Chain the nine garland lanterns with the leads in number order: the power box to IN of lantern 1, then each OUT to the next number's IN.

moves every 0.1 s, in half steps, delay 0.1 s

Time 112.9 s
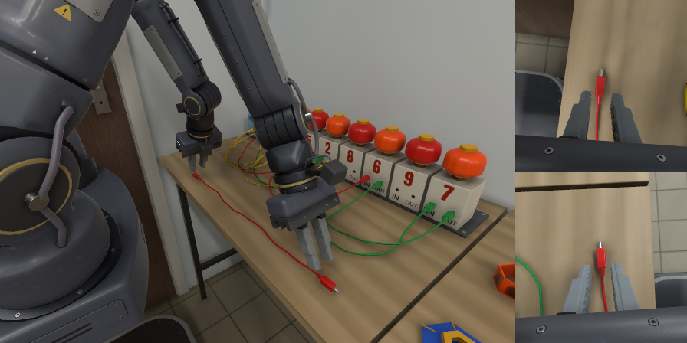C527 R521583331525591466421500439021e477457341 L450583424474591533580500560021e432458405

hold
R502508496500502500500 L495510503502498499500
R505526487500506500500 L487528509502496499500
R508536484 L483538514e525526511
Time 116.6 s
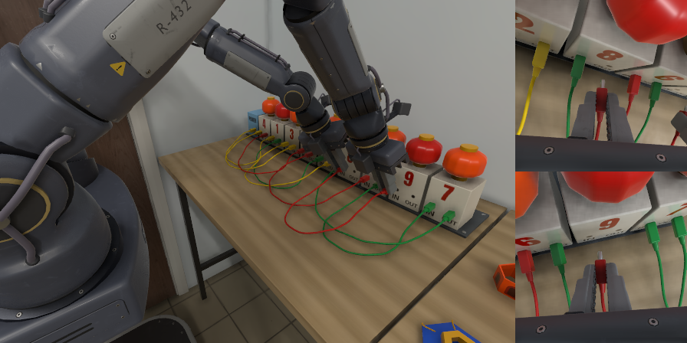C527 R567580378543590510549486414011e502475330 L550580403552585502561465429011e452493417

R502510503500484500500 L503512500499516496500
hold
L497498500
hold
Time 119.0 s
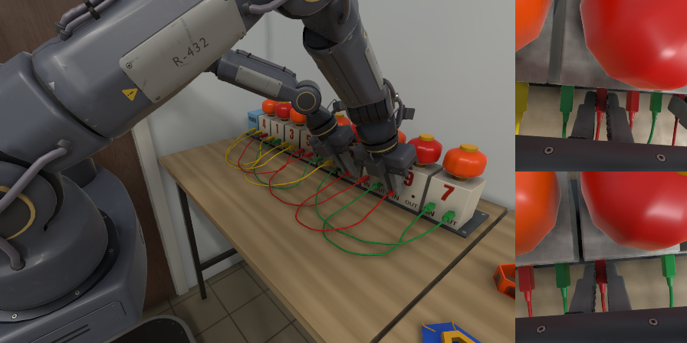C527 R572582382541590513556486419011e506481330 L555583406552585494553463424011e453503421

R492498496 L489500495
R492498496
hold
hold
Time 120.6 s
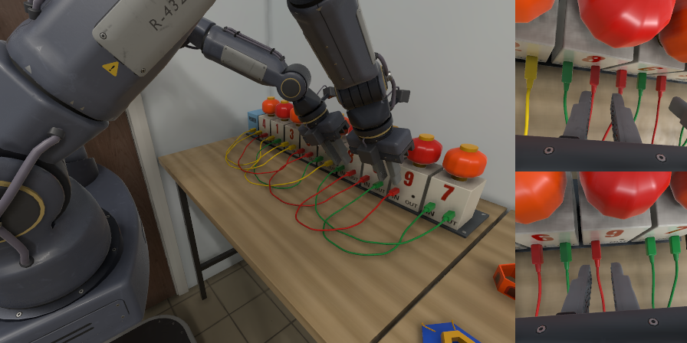C527 R564568375544589515556486419021e498466321 L545568402554584495553462424021e445484423

R459424456 L445424475
R468438462 L453438479
R477460472498500501500 L468458486
R486476483 L481474491
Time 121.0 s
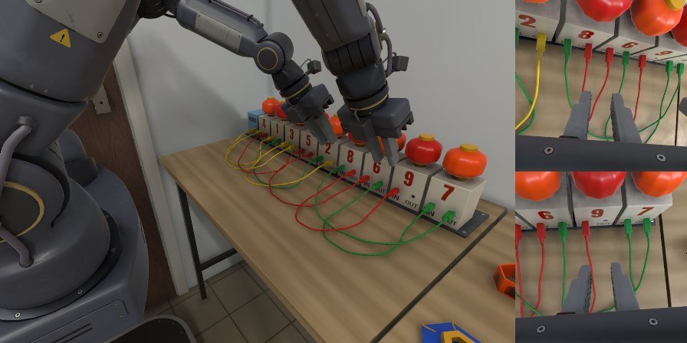C527 R557555368543589515556486419021e490456311 L536555398553584495553463424021e437472422

R493488493 L489488495
hold
hold
hold
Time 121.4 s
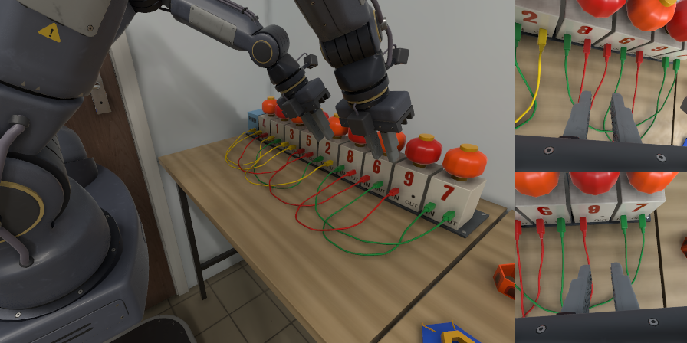C527 R557553367543589514556486419021e489455310 L535554397553585495553463424021e436470422

hold
hold
hold
hold
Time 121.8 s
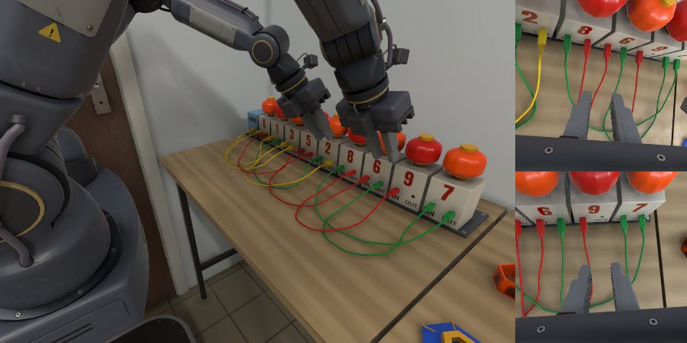C527 R557553367543589514556486419021e489455310 L535554397553585495553463424021e436470422

hold
hold
hold
hold
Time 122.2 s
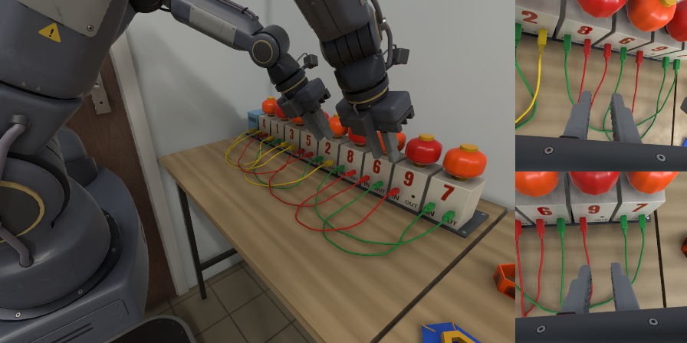C527 R557553367543589514556486419021e489455310 L535554397553585495553463424021e436470422

done
